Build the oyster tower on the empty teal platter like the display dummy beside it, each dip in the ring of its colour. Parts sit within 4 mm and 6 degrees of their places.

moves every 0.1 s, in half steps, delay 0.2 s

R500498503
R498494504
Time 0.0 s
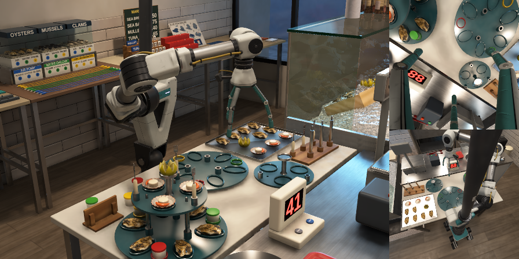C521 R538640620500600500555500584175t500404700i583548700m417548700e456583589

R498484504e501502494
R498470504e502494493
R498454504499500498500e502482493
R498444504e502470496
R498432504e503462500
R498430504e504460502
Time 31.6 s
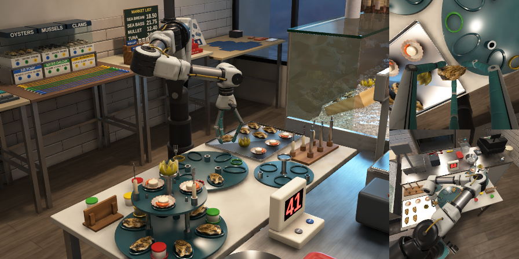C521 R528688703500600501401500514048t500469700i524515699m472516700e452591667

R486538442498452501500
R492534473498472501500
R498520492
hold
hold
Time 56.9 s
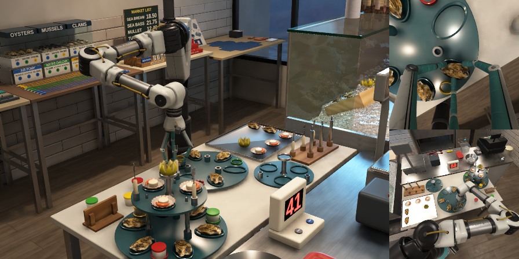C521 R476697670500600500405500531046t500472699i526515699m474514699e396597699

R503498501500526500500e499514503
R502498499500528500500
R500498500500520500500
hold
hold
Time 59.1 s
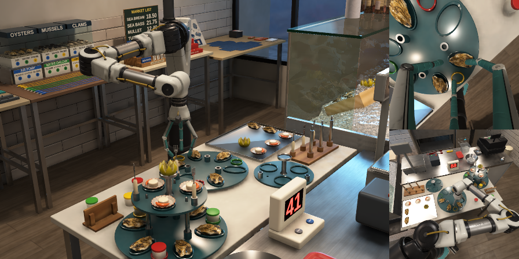C521 R483687676500600500415500553065t500461699i534520699m466520699e398598697

R623498613500528500500e639496402
R621498613500530500500
R620498611500532500500
R620498611502532499500
R620498611502532499500
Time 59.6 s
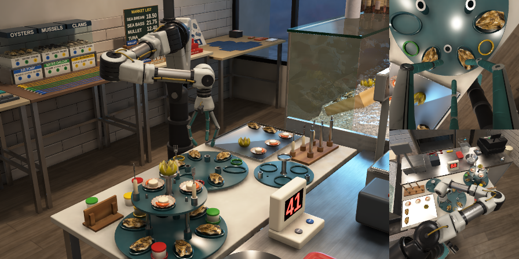C521 R508686699500600499427500568066t500461699i534520699m466520699e424597677

R619498614502532499500
R619498614501534497500e714458494
R619498614501534497500
R619496614501532497500
R617496614502532499500
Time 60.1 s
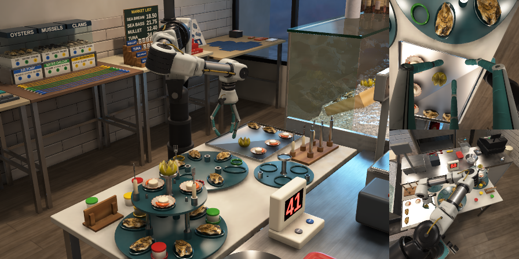C521 R534687722499600500445500583066t500461699i534520699m466520699e471588666

R617498614502530499500e670490560
R617498612501530497500e656490571
R617498612499528498500
R616500610499528498500
R608514605501526497500
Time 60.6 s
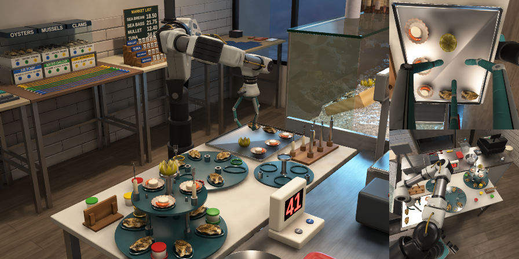C521 R559687745499600500466500594066t500461699i534520699m466520699e513584677

R596528592501522497500
R564540564501516497500
R537544537501510497500
R513532515
hold
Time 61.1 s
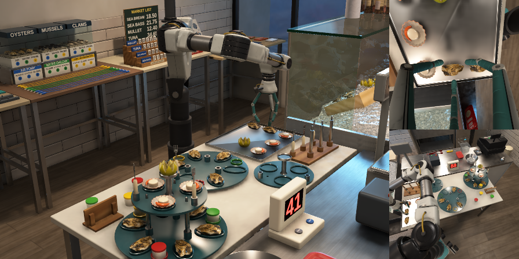C521 R581691766499600500483500599066t500461699i534520699m466520699e538587695

hold
hold
hold
hold
hold
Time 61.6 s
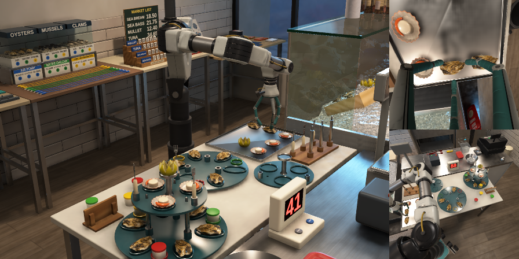C521 R583695767500600500485500599066t500461699i534520699m466520699e539590697

hold
hold
R497498503
R495498504
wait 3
R496512501498502501500
R496526501
R496538501500502500500e503514503
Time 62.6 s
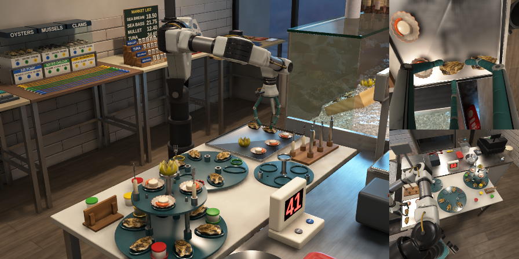C521 R583695767500600500485500599066t500461699i534520699m466520699e539590697

R497538503e504518505
R497528503
hold
hold
hold
